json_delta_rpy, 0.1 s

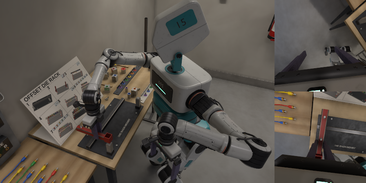R 524 5 135, 0 0 -100, -77 -64 0, 25. L 335 335 193, 0 0 -100, 11 -99 0, 128. Base. Camera 649 739 1004, -34 -70 -63, -89 45 -1

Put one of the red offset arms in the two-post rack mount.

{"right": {"position": {"x": -0.4, "y": 0.4, "z": -3.3}, "grip": 0.00}}
